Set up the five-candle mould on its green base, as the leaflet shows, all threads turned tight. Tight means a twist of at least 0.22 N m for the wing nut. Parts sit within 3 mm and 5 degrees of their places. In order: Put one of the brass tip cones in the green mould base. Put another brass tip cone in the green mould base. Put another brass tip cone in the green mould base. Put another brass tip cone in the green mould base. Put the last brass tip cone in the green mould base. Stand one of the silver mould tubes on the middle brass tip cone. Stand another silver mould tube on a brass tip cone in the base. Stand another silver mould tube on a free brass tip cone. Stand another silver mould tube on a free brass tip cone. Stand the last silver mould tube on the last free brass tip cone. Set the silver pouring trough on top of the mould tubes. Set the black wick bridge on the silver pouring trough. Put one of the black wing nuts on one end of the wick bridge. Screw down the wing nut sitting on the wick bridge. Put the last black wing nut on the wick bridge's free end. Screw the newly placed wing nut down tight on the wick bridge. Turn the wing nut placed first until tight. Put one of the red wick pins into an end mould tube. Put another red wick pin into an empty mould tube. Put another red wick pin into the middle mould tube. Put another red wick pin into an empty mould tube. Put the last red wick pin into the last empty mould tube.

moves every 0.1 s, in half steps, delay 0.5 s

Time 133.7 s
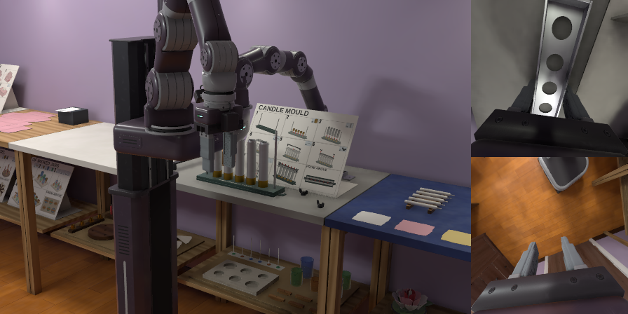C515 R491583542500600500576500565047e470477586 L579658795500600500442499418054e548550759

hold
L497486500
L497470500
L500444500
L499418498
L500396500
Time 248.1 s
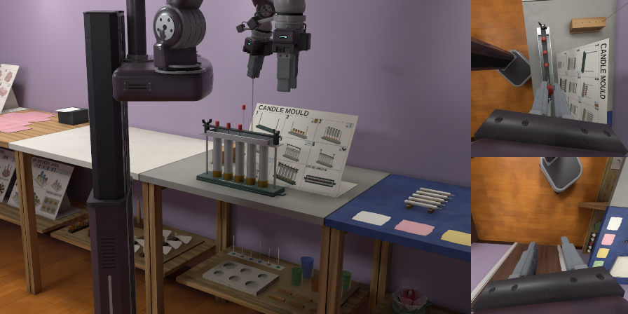C515 R528545570500600500534500594047e488438598 L514560741484597520576499565013e487446718

L496606499
L496590499
L496570501
L498550500
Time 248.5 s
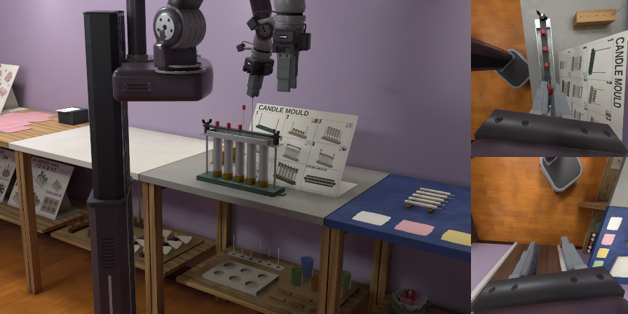C515 R528545570500600500534500594047e488438598 L515582741483597519576500565013e502461723

L498532500
L498520500500500500500
L498512500
hold
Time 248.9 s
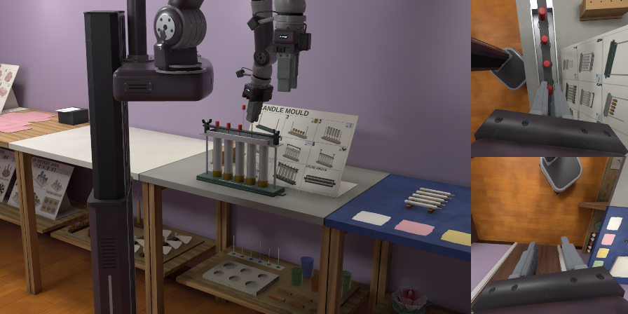C515 R528545570500600500534500594047e488438598 L515600741483597519576500565013e508475725

L498502500
hold
hold
L498502500500500500514
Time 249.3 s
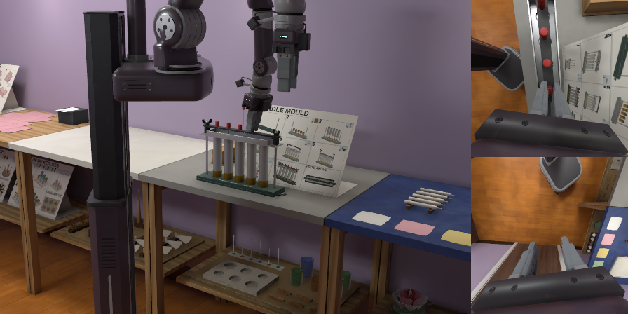C515 R528545570500600500534500594047e488438598 L515606741484597520576500565013e510483725

hold
hold
hold
hold
hold
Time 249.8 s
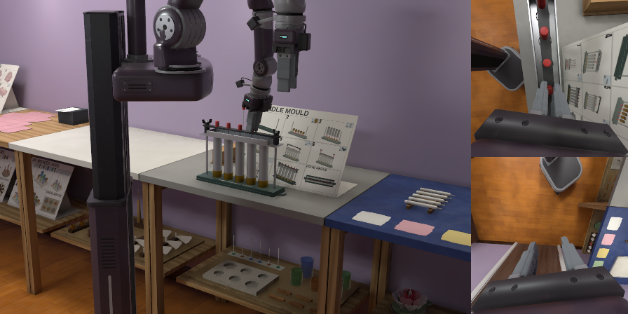C515 R528545570500600500534500594047e488439598 L515606741484597520576500565026e510483725

L498486500500500500510
L498472500
L497458507
L496454517500502500500
L495458545500508500500
L491470578500512500500
L489478607500518500500
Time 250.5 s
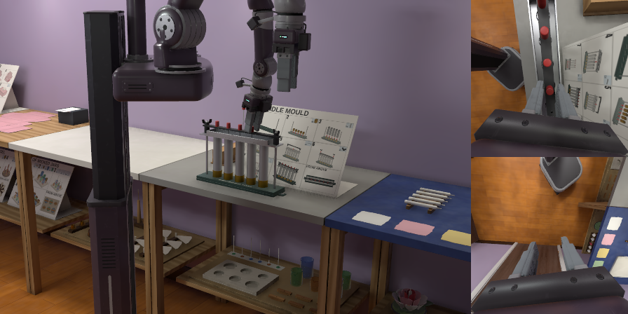C515 R528545570500600500534500594047e488439598 L515606741484597520576500565027e510482725

L490484623500522500500
L489488631500524500500
L489492631500526500500
L489494631502528500500
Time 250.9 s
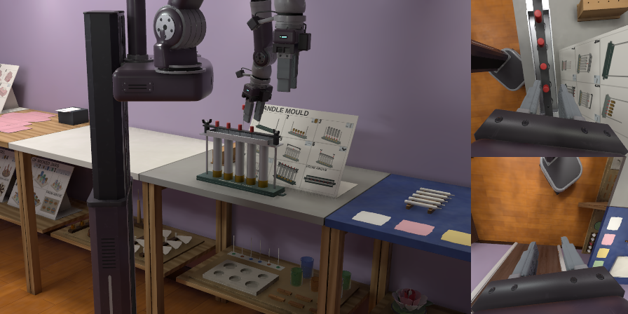C515 R528545570500600500534500594047e488438598 L514597745484597520578499563037e507475728

L489494631502530500500
L489494629502532500500
L489496631504532499500
L491496633504530499500
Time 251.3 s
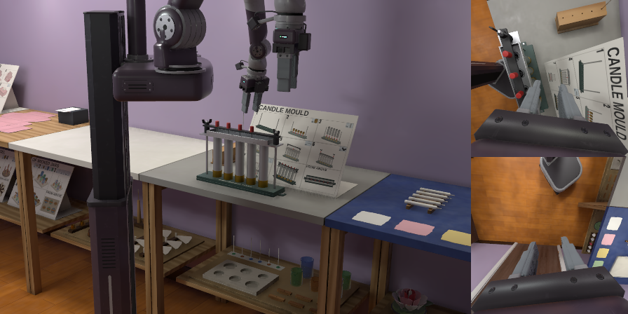C515 R528545570500600500534500594047e488439598 L513594772488597521587500549037e501473747

L491496633502530500500
L489498631502528500500
L489500631502528500500
L490502625502524500500
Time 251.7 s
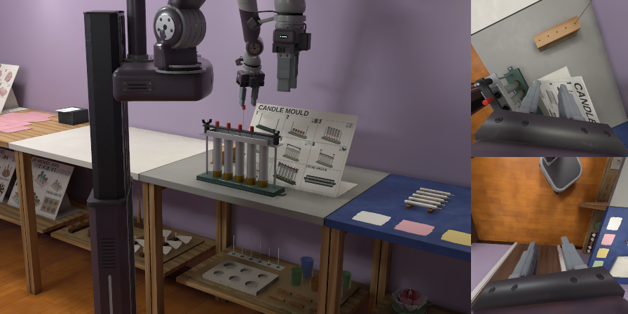C515 R528545570500600500534500594047e488439598 L511593795492597523595500532037e497474759

L491506617502522500500
L490512598504518499500
L493518578504512499500
L495518549502508498500
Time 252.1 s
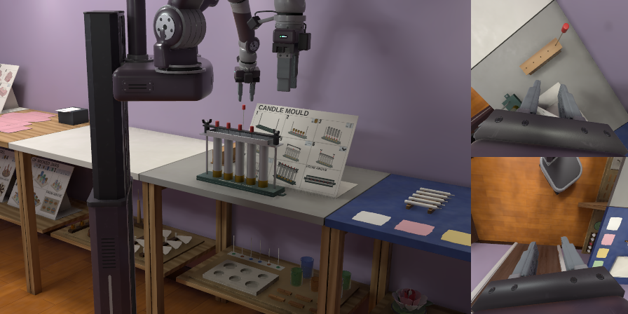C515 R528545571500600500534500594047e488439598 L510593822497597524599500511037e491481772

L498518525502504498500
hold
L500502500
hold
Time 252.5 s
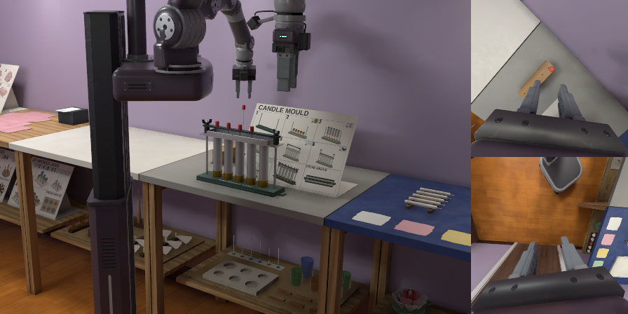C515 R528545571500600500534500594047e488439598 L508594846501597525600500496037e486496781

hold
hold
hold
hold
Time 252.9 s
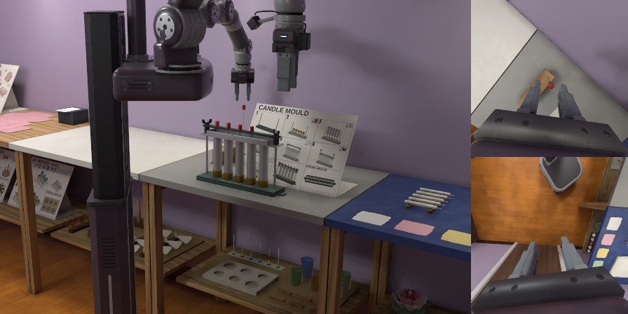C515 R528545571500600500534500594047e488439598 L508598853502597525600500492037e485506783

L499496496
hold
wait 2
L498506498
L498518498
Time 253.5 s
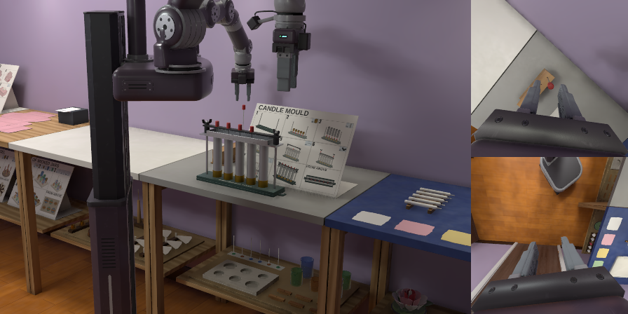C515 R528545571500600500534500594047e488439598 L508598853502597525600500492037e485506783

L498530498
L500534500
L500530498
L500520498
hold
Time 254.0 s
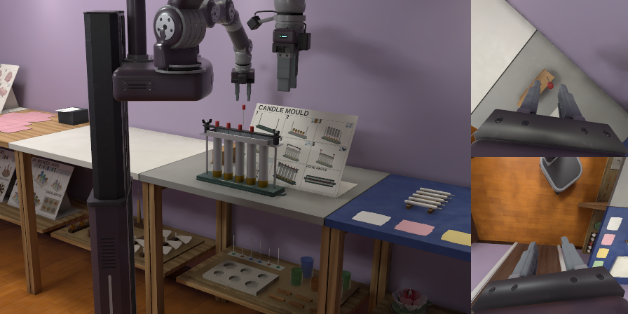C515 R528545571500600500534500594047e488439598 L508599853502597525600500492037e485508784

L498500498
hold
hold
L498496498500500500464
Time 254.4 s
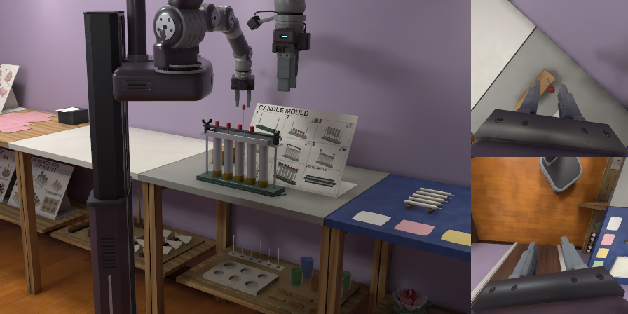C515 R528545571500600500534500594047e488439598 L508605853502597525600500492037e485513784

hold
hold
hold
hold
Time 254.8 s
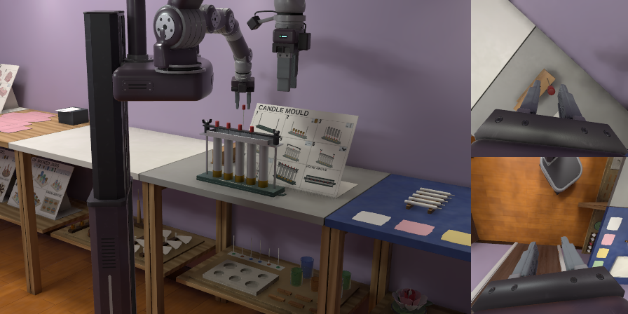C515 R528545571500600500534500594047e488439598 L508607853502597525600500492037e485515784

hold
L499484496
L500466498
L498434498
L497408496
L497384494500498500500
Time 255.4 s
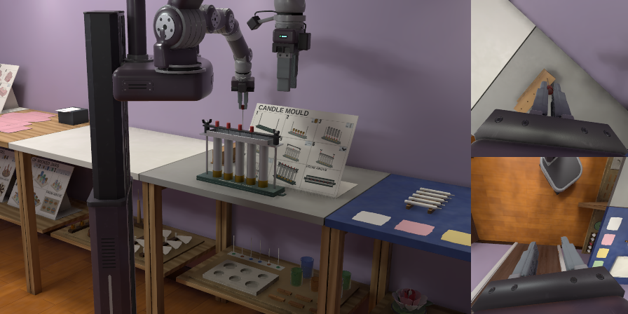C515 R528545571500600500534500594047e488439598 L508606853502597525600500492013e485515784

L496374488500494500500
L493372477500492500500
L490376461498490500500
L489386441498488502500
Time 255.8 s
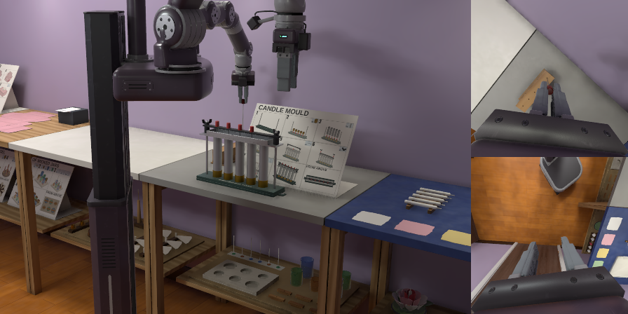C515 R528545571500600500534500594047e488438598 L508595854502597526600500492013e485504783

L489396423498488502500
L486414403498486500500
L486434391498486500500
L488452380498486500500
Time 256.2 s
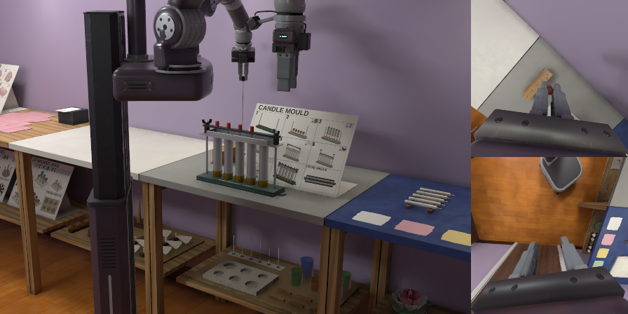C515 R528545571500600500534500594047e488439598 L508573851502596527600499496013e484488780

L494468374498484500500
L497480371498484500500
L501488368498484502500
L505492372496484503500
